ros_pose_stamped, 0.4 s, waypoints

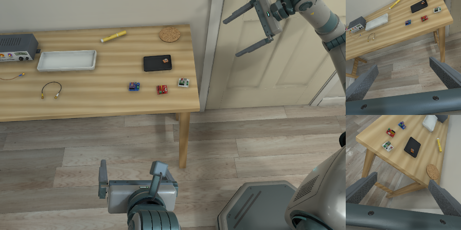R 625 -268 150, 57 46 -68, 82 -44 38, 128. L 506 356 239, 67 -31 -68, -64 -70 -31, 128. Camera 275 446 865, 35 -37 -86, -74 -67 -2
right_pose: {position: {x: 0.6249, y: -0.2683, z: 0.1495}, orientation: {x: -0.749, y: -0.530, z: -0.397, w: 0.027}}
right_gripper: {position: 0.1280}
left_pose: {position: {x: 0.5061, y: 0.3560, z: 0.2394}, orientation: {x: -0.831, y: 0.387, z: -0.401, w: 0.002}}
left_gripper: {position: 0.1280}

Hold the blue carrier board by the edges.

right_pose: {position: {x: 0.6656, y: -0.1997, z: 0.1464}, orientation: {x: -0.795, y: -0.489, z: -0.357, w: 0.032}}
right_gripper: {position: 0.1120}
left_pose: {position: {x: 0.5839, y: 0.2921, z: 0.2215}, orientation: {x: -0.823, y: 0.387, z: -0.412, w: -0.048}}
left_gripper: {position: 0.1150}
